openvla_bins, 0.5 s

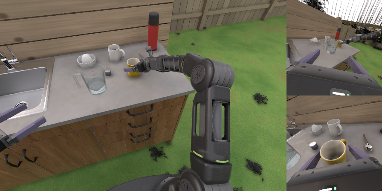R -67 -191 923, -64 -11 76, 68 -55 49, 110. L -421 69 551, 50 -52 69, 86 37 -34, 110. Camera 631, 0 -66 -75

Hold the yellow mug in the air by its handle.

127 128 130 128 128 128 162 128 128 128 128 128 128 255
